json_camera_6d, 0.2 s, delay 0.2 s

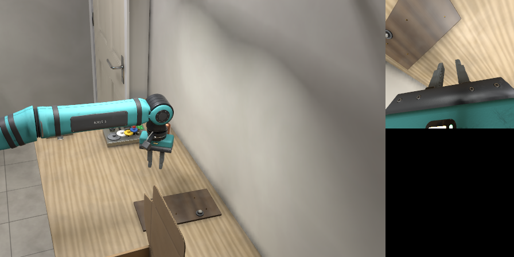R -132 127 1425, -9 84 53, -99 -14 5, 28. Base. Camera 988, 8 -84 -53
{"arm": {"position": [-0.132, 0.127, 1.425], "rotation": [-0.113, 0.522, -0.846, -0.990, -0.136, 0.049], "gripper": 0.028}, "base": [0.000, 0.000, 0.000]}

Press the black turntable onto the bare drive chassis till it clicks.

{"arm": {"position": [-0.036, 0.174, 1.370], "rotation": [-0.066, 0.525, -0.848, -0.994, -0.105, 0.013], "gripper": 0.028}, "base": [0.000, 0.000, 0.000]}
